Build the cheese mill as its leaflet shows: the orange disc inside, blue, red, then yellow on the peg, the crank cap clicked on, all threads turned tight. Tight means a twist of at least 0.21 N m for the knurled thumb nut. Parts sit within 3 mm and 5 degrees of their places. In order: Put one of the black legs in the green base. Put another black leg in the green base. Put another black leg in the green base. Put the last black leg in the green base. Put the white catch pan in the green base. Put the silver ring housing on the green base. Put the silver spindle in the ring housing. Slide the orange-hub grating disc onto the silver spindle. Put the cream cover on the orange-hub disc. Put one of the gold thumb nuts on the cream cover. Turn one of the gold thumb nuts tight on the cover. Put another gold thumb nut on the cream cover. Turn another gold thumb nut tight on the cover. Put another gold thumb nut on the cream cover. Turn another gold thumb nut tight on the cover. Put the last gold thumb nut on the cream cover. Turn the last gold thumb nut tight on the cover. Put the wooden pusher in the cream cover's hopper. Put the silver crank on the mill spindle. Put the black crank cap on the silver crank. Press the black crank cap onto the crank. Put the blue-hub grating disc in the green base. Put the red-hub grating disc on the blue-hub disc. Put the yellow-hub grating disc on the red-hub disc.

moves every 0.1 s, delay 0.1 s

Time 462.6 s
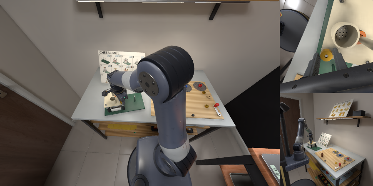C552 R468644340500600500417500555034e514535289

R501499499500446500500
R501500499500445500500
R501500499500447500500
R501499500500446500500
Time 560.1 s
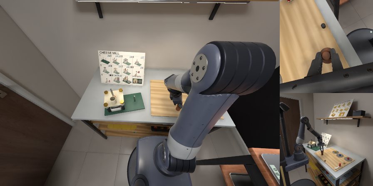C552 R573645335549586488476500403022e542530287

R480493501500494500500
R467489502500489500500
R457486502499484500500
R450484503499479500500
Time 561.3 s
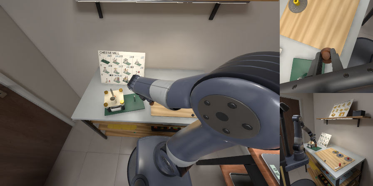C552 R519628338541587528558499419022e535527267

R450485503500472501500
R449484504500472500500
R448483504500471500500
R447483504500472501500
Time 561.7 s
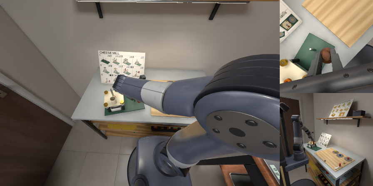C552 R496621339526587543586499450022e534526265

R446482504500473501500
R442482504500474501500
R444484504499477501500
R450490504500481500500
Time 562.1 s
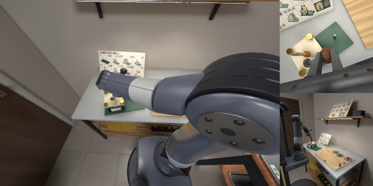C552 R469613341504587549600499493022e528527268

R460499503500486500500
R475508502500493501500
R489512501
R497508500
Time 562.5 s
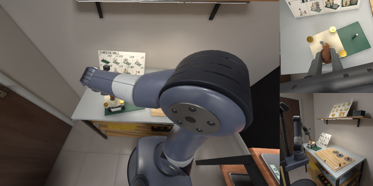C552 R454613341496587549599499510022e522529271

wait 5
R502499500
hold
R502499500
hold
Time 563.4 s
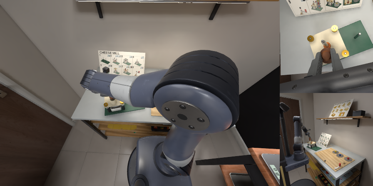C552 R453615342495587549600500510022e521529272

hold
R502505500
R502511501501499501500
R501513501
R501513500
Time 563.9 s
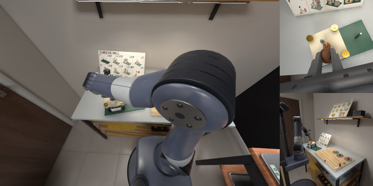C552 R453619342494587550599500511022e521529272

R501520500
R501525500
R501522500
R501515499
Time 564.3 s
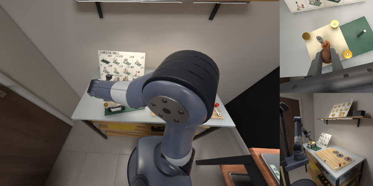C552 R453628342494586550599500511022e517530275

R502507499
hold
hold
hold
R501500500500500500518
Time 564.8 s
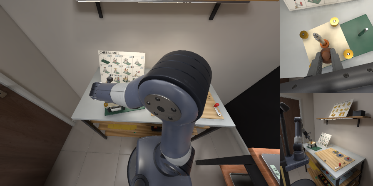C552 R453631342494586550599500511022e515531276

hold
hold
hold
R501494500
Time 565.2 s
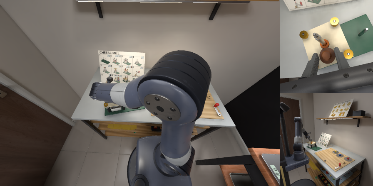C552 R453631342494586550599500511040e515531276

R501485500
R507479499500501500500
R517478498500503500500
R532484497500508500500
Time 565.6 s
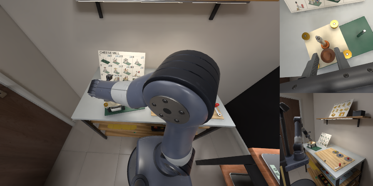C552 R454626342495586550599500510040e518530274

R548496496500514500500
R558505495500519500500
R562510495500522500500
R565512495500525500500
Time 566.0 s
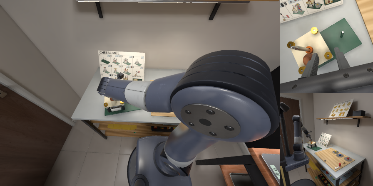C552 R473623341504587550600500491040e528527269

R565512494500527500500
R564512494500529499503
R562512494499529499500
R561511495499529500507
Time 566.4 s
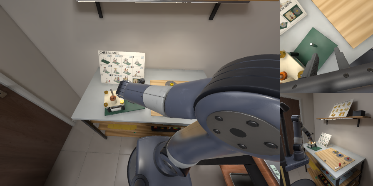C552 R501629339523587544588501453040e535526265

R560511495500529500500
R559511495500530499506
R557511495500530499500
R556511495500530500505
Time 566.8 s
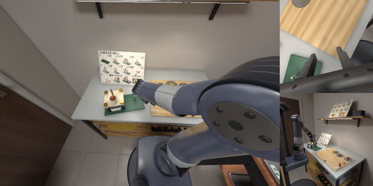C552 R530634336541587527555500416053e537526266

R554510495500529500500
R555510496500529499504
R554510496500529499500
R554510496500529499500
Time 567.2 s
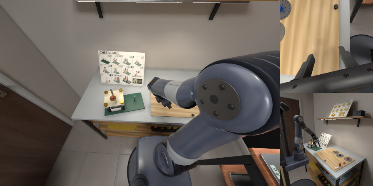C552 R551638335548587509519500402062e537527272

R555510496500529499500
R555510496500529500500
R556511496500529500500
R557511496500528499503
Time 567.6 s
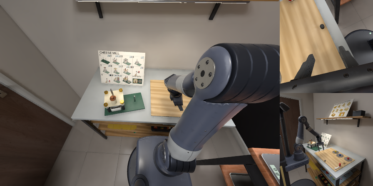C552 R578643333547587485469500405062e545530287

R558511495500529499500
R558511495500528500500
R560511495500528500500
R560511495500527499500
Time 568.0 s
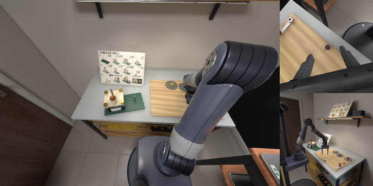C552 R600648331537587468436499423065e556535296

R560511495500525499500
R559511495500524499500
R559511495500522499500
R555511495500520500500
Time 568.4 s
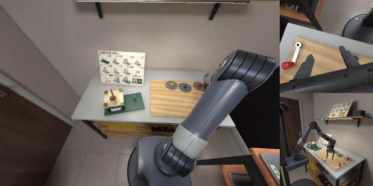C552 R626652329522587456411500454065e574546304

R550510495500517500500
R542508496500513499500
R529505497500508499500
R515503499500504499500
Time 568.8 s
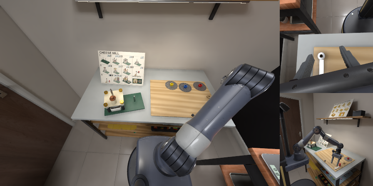C552 R648657327510587451402499480065e591559307

R506501499
hold
hold
hold
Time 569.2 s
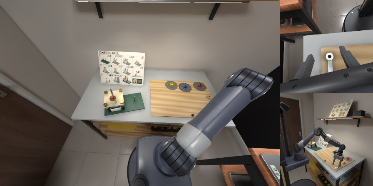C552 R652658327508587451401500483065e594562308

R499499500
hold
R497499500
hold
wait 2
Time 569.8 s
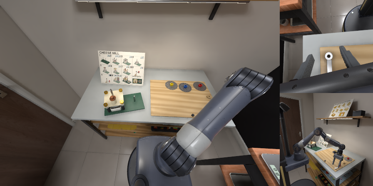C552 R652658327509587451401500483065e594562308

R499507500500500500474
R499515501
R499520501
R499521500
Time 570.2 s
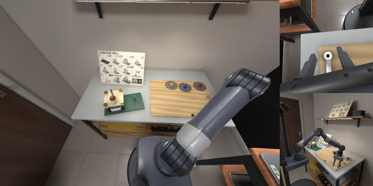C552 R651663328508587451401500483043e595565309

R499516500
R500510500
R500504500500500500500
hold
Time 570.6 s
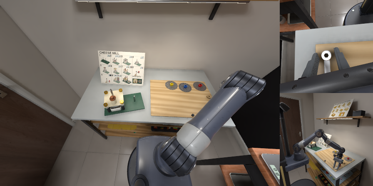C552 R651668328509586450401500483039e596567311

hold
R499501499500500500461
hold
hold
hold
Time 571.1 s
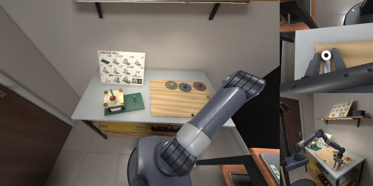C552 R651668328509586450401500483026e596568311

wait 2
R500498499
R500494498
R500488499
R499483499
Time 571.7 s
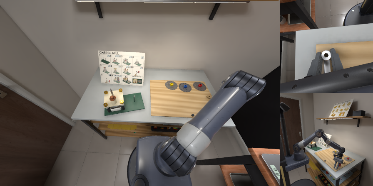C552 R651667328508586450401500483023e596566310

R499482500
R499486499
R500491500
hold
